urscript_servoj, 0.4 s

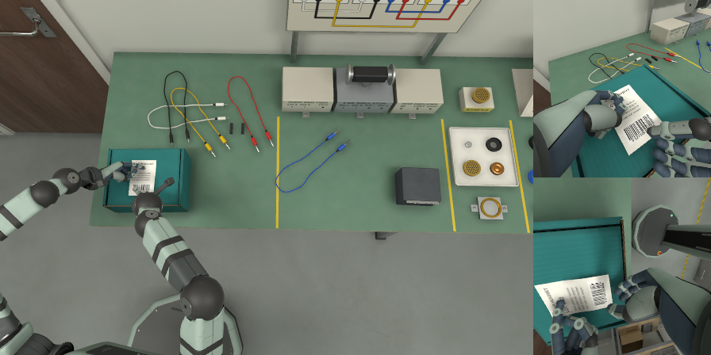R joints 128 -1 54 79 27 -38 149, 538 117 145, 49 71 -50, -53 -21 -82, 16, tips 13 25 105, 18 54 105, 3 54 105, -11 54 102. L joints 129 39 44 92 28 -22 -2, 578 149 131, -18 -63 -75, -95 -9 30, 0, tips 28 -65 79, 24 -92 102, 4 -34 54, -8 -32 49. Torso joints 669. Base. Camera 372 -314 1260, 26 6 -96, 22 -98 0
servoj([2.2275, -0.0091, 0.9497, 1.3866, 0.4688, -0.6666, 2.6024]) # right
rq_move(204) # right
set_thumb([0.013, 0.025, 0.105]) # right
set_index([0.018, 0.054, 0.105]) # right
set_middle([0.003, 0.054, 0.105]) # right
set_ring([-0.011, 0.054, 0.102]) # right
servoj([2.2523, 0.6873, 0.7730, 1.6136, 0.4920, -0.3815, -0.0289]) # left
rq_move(255) # left
set_thumb([0.028, -0.065, 0.079]) # left
set_index([0.024, -0.092, 0.102]) # left
set_middle([0.004, -0.034, 0.054]) # left
set_ring([-0.008, -0.032, 0.049]) # left
set_torso([0.669])
set_base([0.000, 0.000, 0.0000])

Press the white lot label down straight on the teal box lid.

servoj([2.2794, 0.2121, 0.9234, 1.6991, 0.3811, -0.3142, 2.4980]) # right
set_middle([0.003, 0.055, 0.105]) # right
set_ring([-0.011, 0.055, 0.103]) # right
servoj([2.2424, 0.6777, 0.7707, 1.6011, 0.4982, -0.3958, -0.0245]) # left
set_thumb([0.028, -0.066, 0.079]) # left
set_index([0.020, -0.091, 0.102]) # left
set_middle([0.004, -0.033, 0.054]) # left
set_base([0.000, 0.000, -0.0001])
